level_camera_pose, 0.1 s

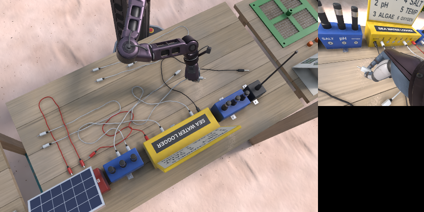R 254 1150 523, 40 91 12, -12 19 -98, 4, tips 13 27 105, 13 48 106, 5 38 53, -8 36 47, -18 35 43. Base. Camera 1231, 5 95 31, 100 -6 0
R563788381540591512488519402004t500500500i500500500m500500500r500500500l500500500 B500500500

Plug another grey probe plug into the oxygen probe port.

R566788378543590508468524408000t502513496i502487495r500499500
